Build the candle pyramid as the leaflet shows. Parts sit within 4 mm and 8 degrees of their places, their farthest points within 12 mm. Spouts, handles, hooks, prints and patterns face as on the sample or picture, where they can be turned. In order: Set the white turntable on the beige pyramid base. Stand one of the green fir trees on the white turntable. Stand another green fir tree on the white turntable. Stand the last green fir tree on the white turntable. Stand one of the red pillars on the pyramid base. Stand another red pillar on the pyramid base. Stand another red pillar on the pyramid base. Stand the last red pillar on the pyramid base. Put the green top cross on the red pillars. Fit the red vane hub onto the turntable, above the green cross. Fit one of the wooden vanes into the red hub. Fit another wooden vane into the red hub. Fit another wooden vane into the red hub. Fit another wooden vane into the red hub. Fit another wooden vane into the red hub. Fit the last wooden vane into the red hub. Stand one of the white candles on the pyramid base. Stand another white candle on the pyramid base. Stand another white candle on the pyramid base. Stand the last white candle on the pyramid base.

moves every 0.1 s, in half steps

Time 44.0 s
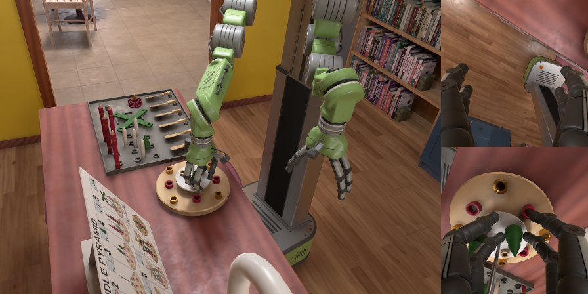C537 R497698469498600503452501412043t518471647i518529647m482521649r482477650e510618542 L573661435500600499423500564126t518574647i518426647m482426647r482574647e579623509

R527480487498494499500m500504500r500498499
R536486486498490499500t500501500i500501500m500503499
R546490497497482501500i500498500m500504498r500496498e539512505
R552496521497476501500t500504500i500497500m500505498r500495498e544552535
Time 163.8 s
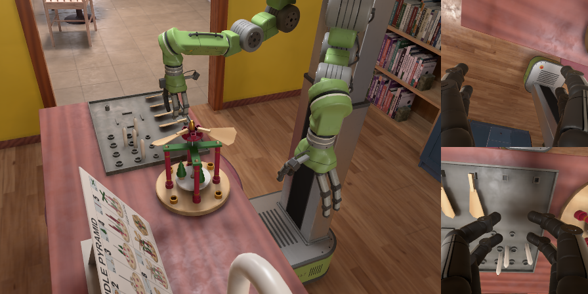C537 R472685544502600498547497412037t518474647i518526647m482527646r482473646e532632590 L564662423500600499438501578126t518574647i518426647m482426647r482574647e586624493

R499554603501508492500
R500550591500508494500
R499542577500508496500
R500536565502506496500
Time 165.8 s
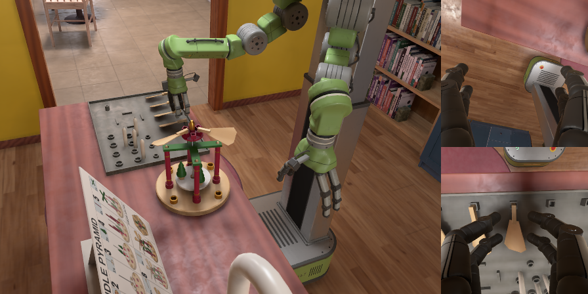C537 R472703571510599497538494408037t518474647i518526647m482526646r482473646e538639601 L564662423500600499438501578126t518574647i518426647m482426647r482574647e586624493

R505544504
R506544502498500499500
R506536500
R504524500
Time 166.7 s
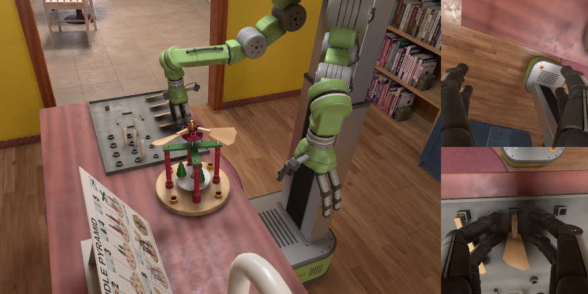C537 R473713571510599496538493408037t518474647i518526647m482526646r482473646e538642601 L564662423500600499438501578126t518574647i518426647m482426647r482574647e586624493

Rt500513501i500493502
Rt500514500i500493501
Rt500511499i500491500
Rt500506499i500490499
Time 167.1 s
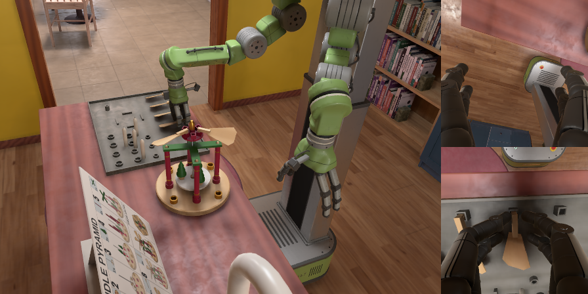C537 R473713571510599496538493408010t518490647i518516648m482526646r482473646e538642601 L564662423500600499438501578126t518574647i518426647m482426647r482574647e586624493

Ri500490498
Rt500504500i500494499
Rt501505499i500494498
Rt501507499i500491498
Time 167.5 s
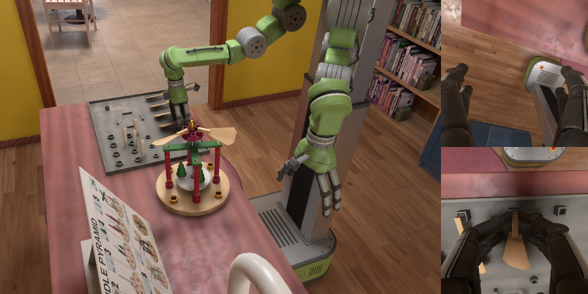C537 R473713571510599496538493408005t518491647i518511648m482526646r482473646e538642601 L564662423500600499438501578126t518574647i518426647m482426647r482574647e586624493

Rt501508497i500488496
Rt500508497i500487496
Rt500509495i500486494
Rt499509494i500485493
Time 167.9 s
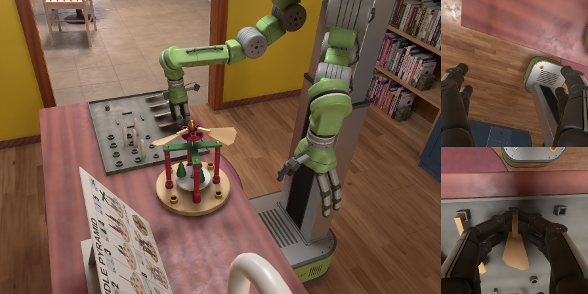C537 R473713571510599496538493408003t519491647i518510648m482526646r482473646e538642601 L564662423500600499438501578126t518574647i518426647m482426647r482574647e586624493

R502496501
R500478500500502500500
R500454500500504500500
R500428500502508501500
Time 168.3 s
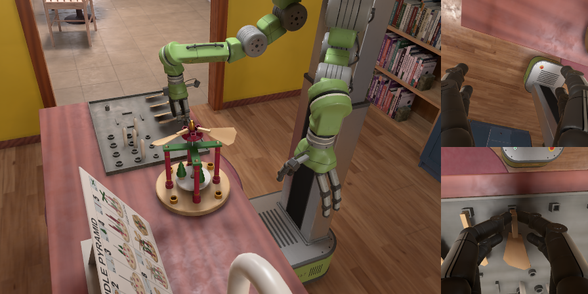C537 R473708571510599496537493407003t518491646i518510647m482526646r482473646e539641601 L564662423500600499438501578126t518574647i518426647m482426647r482574647e586624493

R501412492502512501500
R505410461504518502500
R509418426504522502500
R510424401504524502500e473466461
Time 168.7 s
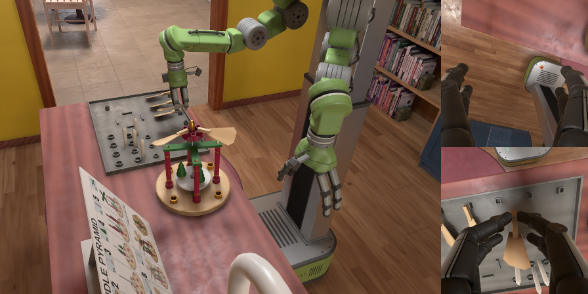C537 R474689561508600498524496403003t518491646i518510647m482526646r482473646e538633599 L564662423500600499438501578126t518574647i518426647m482426647r482574647e586624493

R512426391504524502500e468470450
R514430387504524502500
R514430387502526501500
R514430387501526503500e468456435
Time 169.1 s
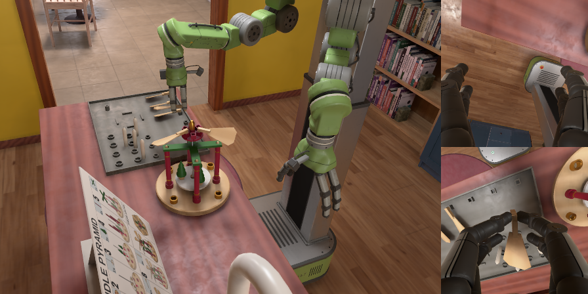C537 R476674537507600500506499400003t518491646i518510647m482526646r482473646e531625588 L564662423500600499438501578126t518574647i518426647m482426647r482574647e586624493

R513430389500524504500e470460431
R513430389498524504500
R513428389499526502500
R514430391499526502500
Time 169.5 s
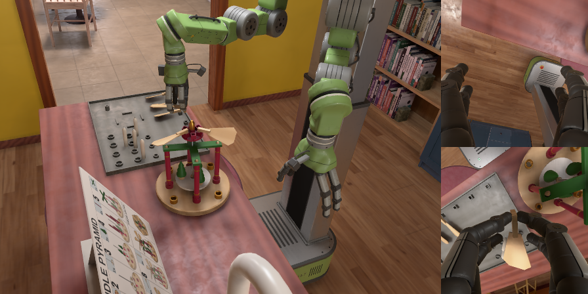C537 R478660513504600500488501401003t518491646i518510647m482526646r482473646e525614573 L564662423500600499438501578126t518574647i518426647m482426647r482574647e586624493

R513434393498524504500e480444423
R511444403497522503500e483458426
R509458413497518503500e484466433
R508478428497516503500e488484443 Le499498497
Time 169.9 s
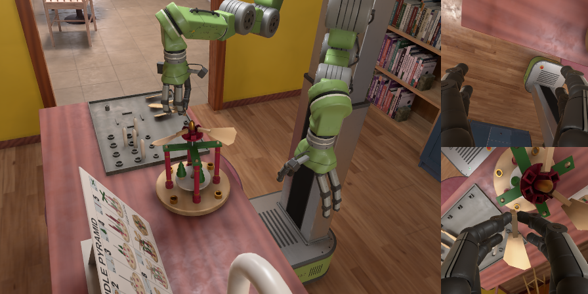C537 R479650492502600499474500403003t518491646i518510647m482526646r482473646e521603557 L564662423500600499438501578126t518574647i518426647m482426647r482574647e586624493

R507496440497512503500e491496453 Le499496497
R504506458497508501500
R502506473497506501500
R502504490
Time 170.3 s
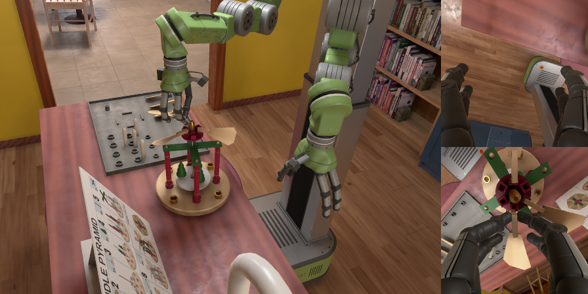C537 R480651484502600499468499405003t518491646i518510647m482526646r482473646e519602550 L564662423500600499438501578126t518574647i518426647m482426647r482574647e586624493

R501502498
hold
hold
hold
hold
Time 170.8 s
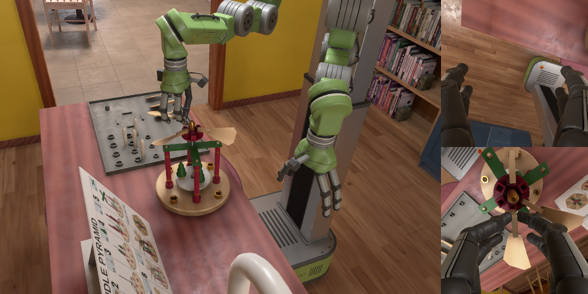C537 R480651483501600498468499405003t518491646i518510647m482526646r482473646e519602549 L564662423500600499438501578126t518574647i518426647m482426647r482574647e586624493

R504506506490502503500
R505512509481504505500
R505514509484504502500
R503510508491502501500
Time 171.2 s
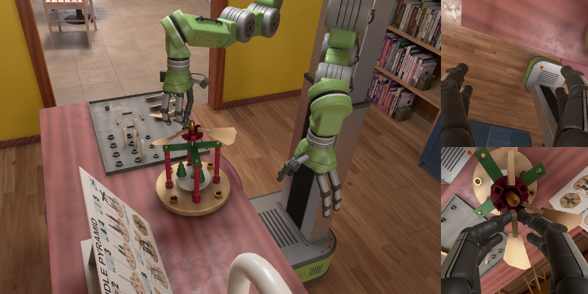C537 R480653484499599489466489406003t518491646i518510647m482526646r482473646e522609554 L564662423500600499438501578126t518574647i518426647m482426647r482574647e586624493

R501510507494500498500
R501514507493500497500
R501512507493500497500
R503514508
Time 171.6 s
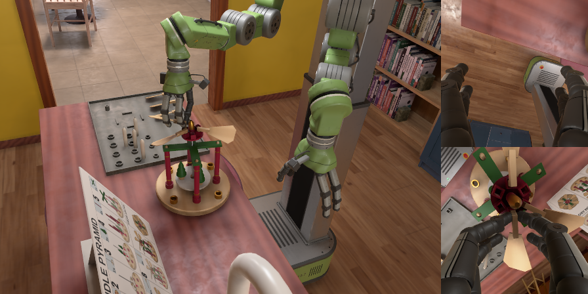C537 R480655485501599484466485407003t518491646i518510647m482526646r482473646e522612557 L564662423500600499438501578126t518574647i518426647m482426647r482574647e586624493

hold
hold
hold
R501506503
R501504503t500500501i500498500
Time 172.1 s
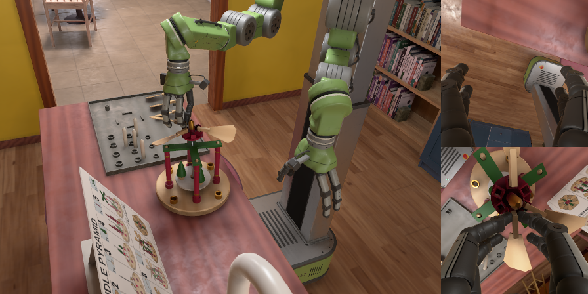C537 R481656485501599484466485407003t518491646i518510647m482526646r482473646e522613557 L564662423500600499438501578126t518574647i518426647m482426647r482574647e586624493

R501500503505500504500i500499500
R502496501511500509500t500499500i500500499m500501500r500499500
R504486500519500516500t500501499i500500499m500499500r500501500
R505476498524498521500m500498500r500502500
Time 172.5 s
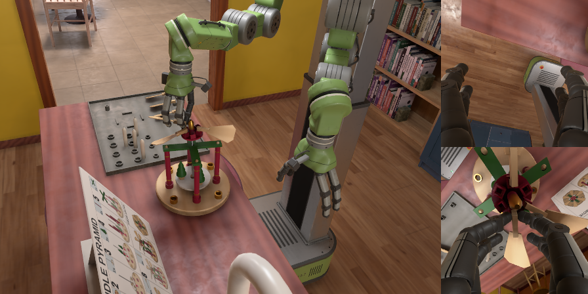C537 R480655485493600494467492406006t518490646i518512647m482526646r482473646e523610554 L564662423500600499438501578126t518574647i518426647m482426647r482574647e586624493

R505470498524498521500i500499500m500496500r500504500
R504476500519500516500i500498500m500496500r500504500
R503486503511500509500t500498500i500501500m500495500r500505500
R500494504t500494500i500506499m500495500r500504500
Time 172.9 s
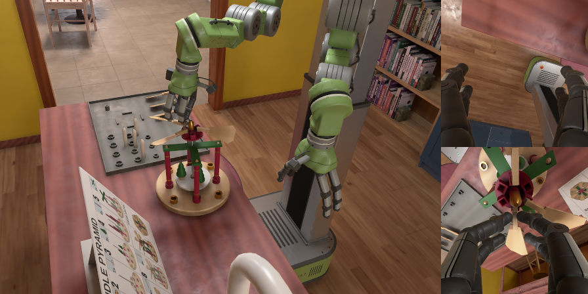C537 R481651484485599506468500405006t518490646i518512647m482521646r482478646e525605549 L564662423500600499438501578126t518574647i518426647m482426647r482574647e586624493

Rt500494500m500495500r500504500
Rt500495500m500496500r500504500
Ri500502500
hold
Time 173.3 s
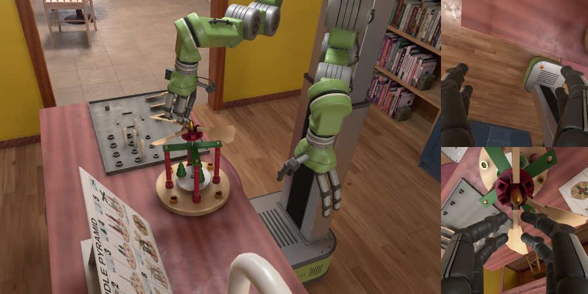C537 R480651484485599505468500405017t518484646i518517646m482517646r482482646e525605548 L564662423500600499438501578126t518574647i518426647m482426647r482574647e586624493

Rt500504500i500496500m500495500r500504500
Rr500504500
Ri500496500m500495500r500504500
Rt500504500i500496500m500495500r500504500
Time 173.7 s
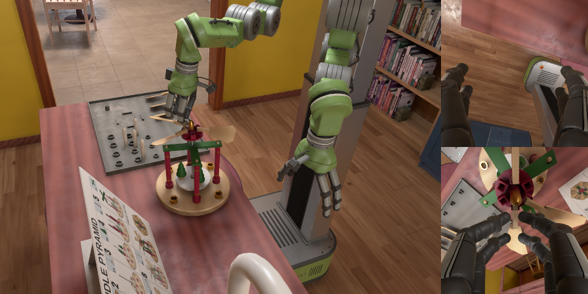C537 R481651484485599505468500405010t518487646i518513646m482513647r482486646e525605548 L564662423500600499438501578126t518574647i518426647m482426647r482574647e586624493

Ri500496500m500495500r500504500
Rt500504500i500496500m500495500r500504500
Rt500504500i500495500m500495500r500504500
Ri500495500m500496500r500504500
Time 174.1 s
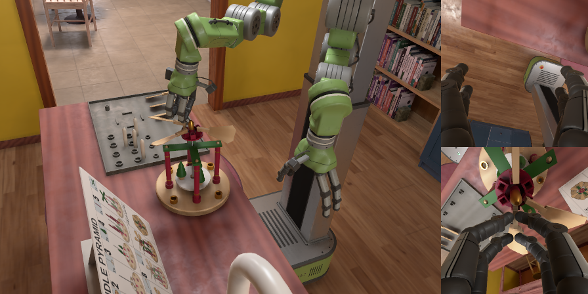C537 R480651484485599505468500405000t518493646i518508647m482507647r482491646e525605548 L564662423500600499438501578126t518574647i518426647m482426647r482574647e586624493

Rt500504500i500495500m500497500r500504500
Rr500505500
R501500503t500506497i500490495m500489495r500510496
R502504501t500504498i500493497m500492497r500506497
R502508501499498502500m500493497
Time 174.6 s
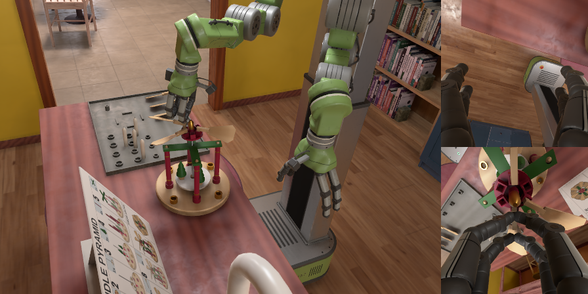C537 R480652484485599505468500405000t518494646i518506647m482505647r482493647e525605548 L564662423500600499438501578126t518574647i518426647m482426647r482574647e586624493

R501512503
R502516505
R503524508502500501500t501513494i500481490m500480490r500519491
R501528509504500502500t501522487i500468479m500468479r500532480
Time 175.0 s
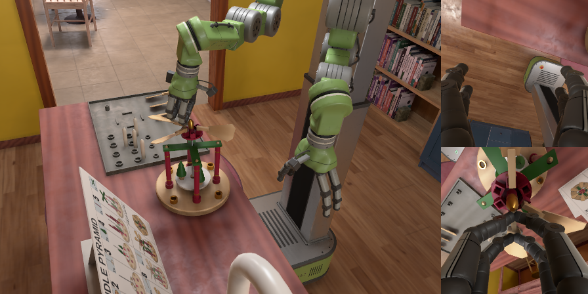C537 R481654484483598505469500405000t518495646i518506646m482504647r482493646e526606549 L564662423500600499438501578126t518574647i518426647m482426647r482574647e586624493

R501532509506500502500t501527483i500462472m500462472r500538473
R501528507i500463473m500463472
Rt500525484r500536474
R502520505503500499500i500463474
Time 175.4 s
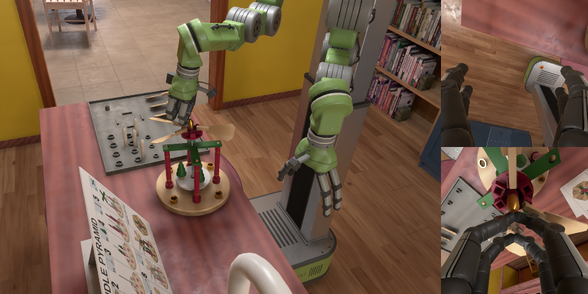C537 R480654485483598506469500405000t518496645i518505646m482503646r482494646e526607548 L564662423500600499438501578126t518574647i518426647m482426647r482574647e586624493

R503506503499500497500
R503494503
R503482503
R503474503500500500500
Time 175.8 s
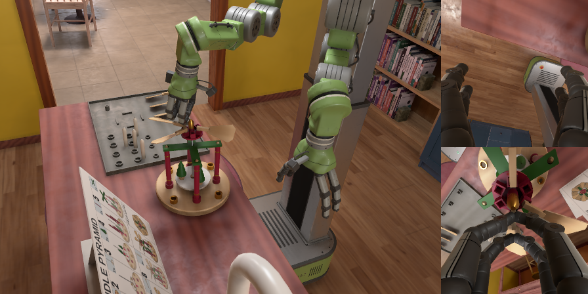C537 R480652484484599505469500405000t518496645i518505646m482503646r482494646e526606549 L564662422500600499438501578126t518574647i518426647m482426647r482574647e586624493

R503468503t500520489i500470481m500470480r500530481
R504476506i500469481e497490497
R502488505t500523486i500466477m500466476r500533477e497498497
Rt500525484i500463473m500463472r500536474e497500497
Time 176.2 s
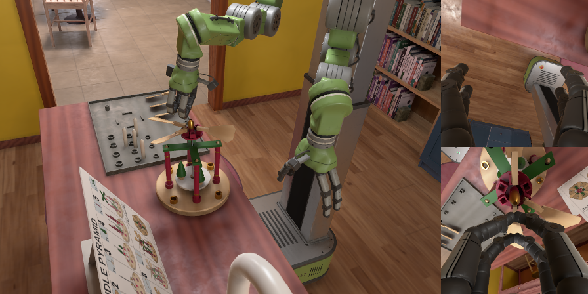C537 R481648485484599505469500405000t518496645i518505646m482504646r482494646e526604549 L564662423500600499438501578126t518574647i518426647m482426647r482574647e586624493

hold
hold
Rm500464473
Rt501519488i500470480m500471479r500529480
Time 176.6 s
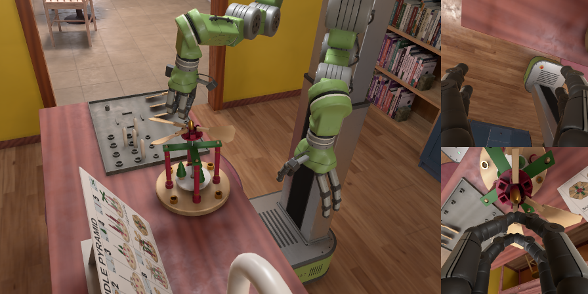C537 R481649484484599505469500405000t518496645i518505646m482504646r482494646e525604548 L564662423500600499438501578126t518574647i518426647m482426647r482574647e586624493

R502494512t500513491i500477485m500478484r500522485
R500492522501498498500t500496497i500498495m500499495r500502495
R496500542502494496500t500479501i500519501m500520501r500482501
R491514565504488495500t500477501i500525502m500525502r500476502
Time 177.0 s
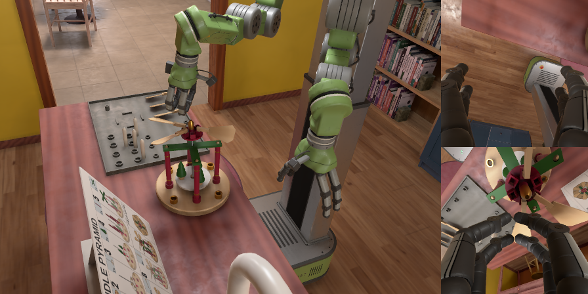C537 R480648490486599505472501404013t518483645i518512645m482512645r482487645e526605551 L564662423500600499438501578126t518574647i518426647m482426647r482574647e586624493

R485528589505484493500t500482502i500522503r500480503
R480536606506482491500t500493501i500511501m500511501
R480542617506480490500t500499500i500503500m500503500r500497500
R482544620505480489500t500501500r500499500
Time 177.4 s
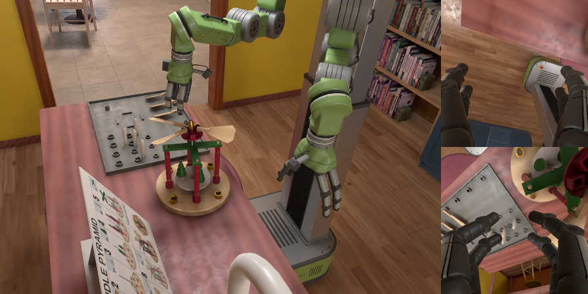C537 R477655508490599507483505402041t518471646i518528647m482528647r482472647e527613566 L564662423500600499438501578126t518574647i518426647m482426647r482574647e586624493

R480544619505478489500i500499500m500499500r500501500
R479546621503478488500
R478550618502478490500t500501500
R479554615501480492500i500499500m500499500r500501500
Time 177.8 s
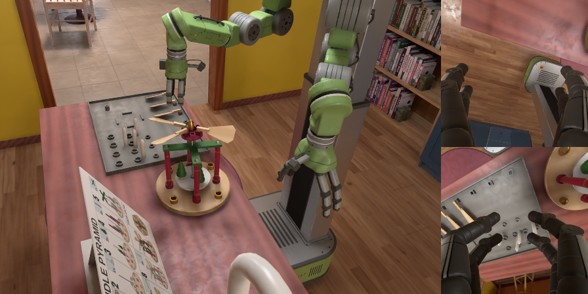C537 R473666535497600506501506400038t518473646i518527647m482527647r482473647e529622581 L564662423500600499438500578126t518574647i518426647m482426647r482574647e586624493

R481560611499480491500
R482566609497478490500t500501501i500499500m500499500r500501500
R482570607497478490500
R482570607497478492500e511554543 Le500498500
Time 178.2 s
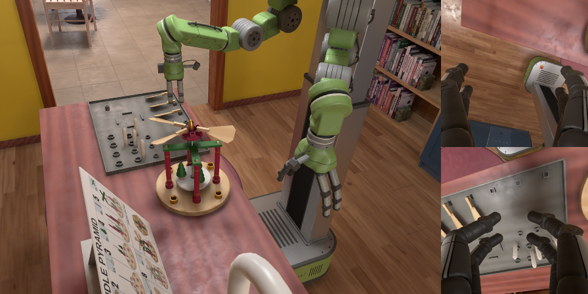C537 R470680558503600504517503401037t518474647i518526647m482526647r482474646e533631593 L564662423500600499438501578126t518574647i518426647m482426647r482574647e586624493

R483568605496480494500
R483564601496480494500
R485558591495482496500
R487550581495484496500
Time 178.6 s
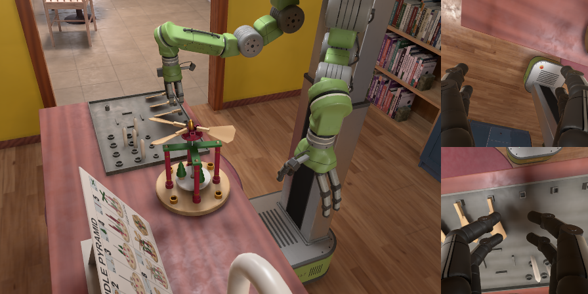C537 R467693577507600500530498405036t518474647i518526647m482526647r482474646e535641600 L564662423500600499438501578126t518574647i518426647m482426647r482574647e586624493

R490542567496486498500
R491534555496488498500
R494526541498492499500
R496518531500494500500
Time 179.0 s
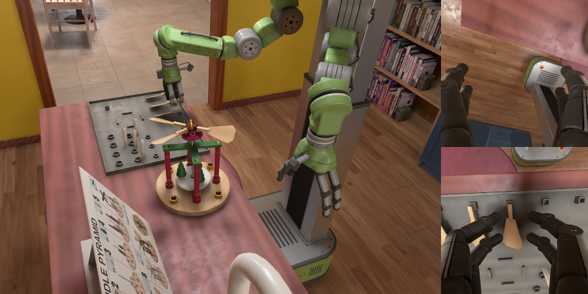C537 R465700588509600498537495407036t518474647i518526647m482526647r482474646e535645604 L564662423500600499438501578126t518574647i518426647m482426647r482574647e586624493

R500510517
hold
hold
hold
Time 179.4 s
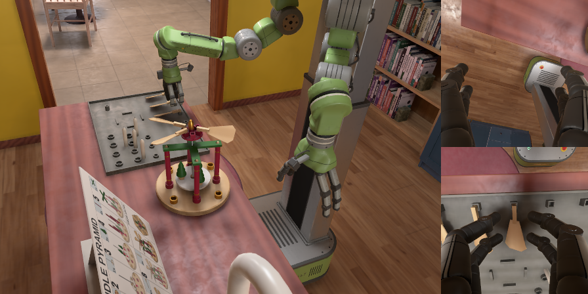C537 R465701589509600498538495408036t518474647i518526647m482526647r482474646e535646604 L564662423500600499438501578126t518574647i518426647m482426647r482574647e586624493

R499516502496500498500
R499536502494500498500
R502546501
R504546500
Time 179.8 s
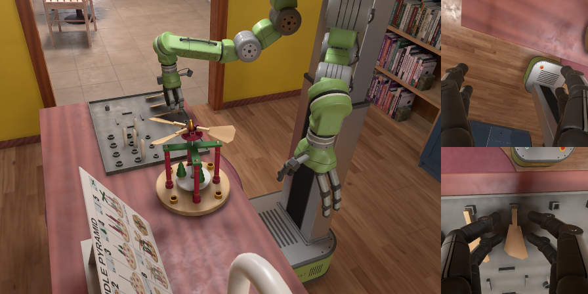C537 R465708589510599496538492408036t518474647i518526647m482526647r482474646e535647604 L564662423500600499438501578126t518574647i518426647m482426647r482574647e586624493

R504536500
R506526500
R504512500
hold
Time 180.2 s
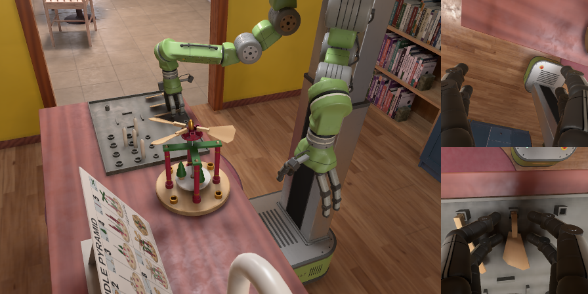C537 R466713589510599496538493408036t518474647i518526647m482526647r482474646e536649604 L564662423500600499438501578126t518574647i518426647m482426647r482574647e586624493

hold
hold
Rt500514501i500493502
hold
Rt500515499i500493501
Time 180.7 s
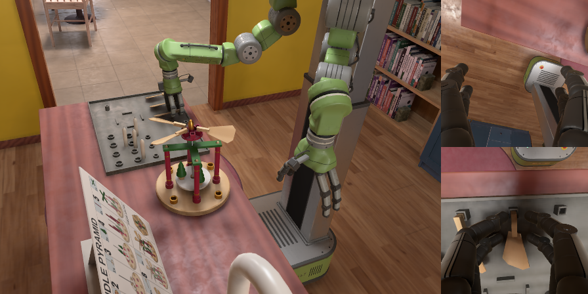C537 R466713589510599496538493408019t518486648i518521648m482526647r482474646e536649604 L564662423500600499438501578126t518574647i518426647m482426647r482574647e586624493

Ri500490499
Rt500505499i500489499
Rt501505498i500490498
Rt501507498i500494499
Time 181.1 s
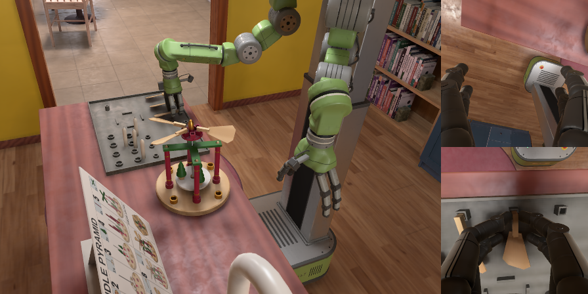C537 R466713589510599496538493408005t519491647i518512648m482526647r482474646e536649604 L564662423500600499438501578126t518574647i518426647m482426647r482574647e586624493

Rt501508497i500493498
Ri500490497
Rt500508496i500487495
Ri500486494
Rt499509496i500485494
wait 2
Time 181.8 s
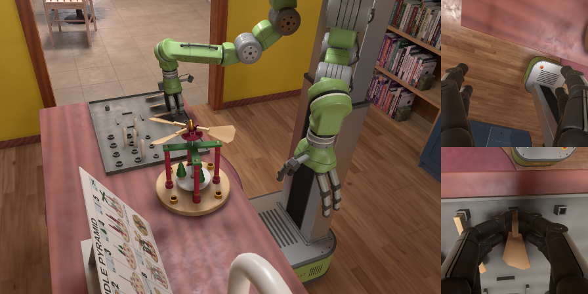C537 R466713589510599496538493408003t518491647i518511648m482526647r482474646e536649604 L564662423500600499438501578126t518574647i518426647m482426647r482574647e586624493

R500480500
R501458498
R505440487499498502500
R511432474500494500500
